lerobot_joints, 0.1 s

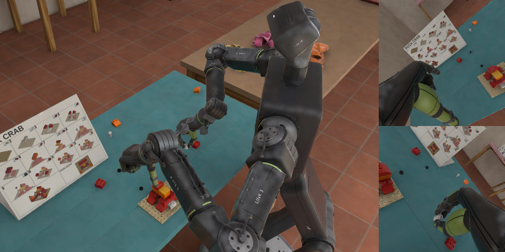R joints 70 32 -104 132 -155 94 -75, 354 -74 133, -1 -1 -100, 100 -2 -1, 7, tips 15 34 124, 24 56 126, 6 57 125, -10 42 56, -22 42 51. L joints 58 82 -43 128 84 -70 19, 401 288 335, 0 0 -100, -90 44 0, 72, tips 15 12 123, 15 -105 124, 6 -44 74, -10 -40 66, -22 -40 59. Torso joints 475. Base. Camera 105 981 1164, 17 -74 -65, -97 -25 4
{"right_j1.pos": 69.7, "right_j2.pos": 32.2, "right_j3.pos": -104.1, "right_j4.pos": 131.8, "right_j5.pos": -154.6, "right_j6.pos": 94.0, "right_j7.pos": -74.8, "right_grip.pos": 7, "right_thumb_x.pos": 15.3, "right_thumb_y.pos": 34.5, "right_thumb_z.pos": 124.1, "right_index_x.pos": 23.8, "right_index_y.pos": 55.8, "right_index_z.pos": 125.6, "right_middle_x.pos": 6.4, "right_middle_y.pos": 57.1, "right_middle_z.pos": 125.3, "right_ring_x.pos": -10.4, "right_ring_y.pos": 42.3, "right_ring_z.pos": 55.9, "right_little_x.pos": -22.1, "right_little_y.pos": 42.0, "right_little_z.pos": 51.2, "left_j1.pos": 57.6, "left_j2.pos": 81.9, "left_j3.pos": -42.5, "left_j4.pos": 127.6, "left_j5.pos": 84.2, "left_j6.pos": -69.7, "left_j7.pos": 19.3, "left_grip.pos": 75, "left_thumb_x.pos": 15.4, "left_thumb_y.pos": 12.1, "left_thumb_z.pos": 123.1, "left_index_x.pos": 15.2, "left_index_y.pos": -105.4, "left_index_z.pos": 123.7, "left_middle_x.pos": 6.2, "left_middle_y.pos": -43.6, "left_middle_z.pos": 74.1, "left_ring_x.pos": -10.0, "left_ring_y.pos": -40.2, "left_ring_z.pos": 65.7, "left_little_x.pos": -21.6, "left_little_y.pos": -39.6, "left_little_z.pos": 59.3, "t1.pos": 475.5, "forward.pos": 0.0, "left.pos": 0.0, "turn_left.pos": 0.0}

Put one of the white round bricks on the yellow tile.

{"right_j1.pos": 72.5, "right_j2.pos": 24.3, "right_j3.pos": -103.5, "right_j4.pos": 127.1, "right_j5.pos": -151.8, "right_j6.pos": 87.6, "right_j7.pos": -83.0, "right_grip.pos": 0, "right_thumb_x.pos": 17.0, "right_thumb_y.pos": 50.6, "right_thumb_z.pos": 118.7, "right_index_x.pos": 21.9, "right_index_y.pos": 48.1, "right_index_z.pos": 123.0, "right_middle_x.pos": 6.1, "right_middle_y.pos": 49.7, "right_middle_z.pos": 121.7, "right_ring_x.pos": -10.2, "right_ring_y.pos": 42.2, "right_ring_z.pos": 55.9, "right_little_x.pos": -21.7, "right_little_y.pos": 42.0, "right_little_z.pos": 51.2, "left_j1.pos": 57.6, "left_j2.pos": 81.9, "left_j3.pos": -42.5, "left_j4.pos": 127.7, "left_j5.pos": 84.3, "left_j6.pos": -69.6, "left_j7.pos": 19.4, "left_grip.pos": 74, "left_thumb_x.pos": 15.4, "left_thumb_y.pos": 12.1, "left_thumb_z.pos": 123.1, "left_index_x.pos": 15.4, "left_index_y.pos": -105.1, "left_index_z.pos": 124.3, "left_middle_x.pos": 6.0, "left_middle_y.pos": -43.7, "left_middle_z.pos": 74.5, "left_ring_x.pos": -10.0, "left_ring_y.pos": -40.2, "left_ring_z.pos": 65.8, "left_little_x.pos": -21.4, "left_little_y.pos": -39.6, "left_little_z.pos": 59.3, "t1.pos": 475.5, "forward.pos": -0.1, "left.pos": -0.1, "turn_left.pos": 0.0}
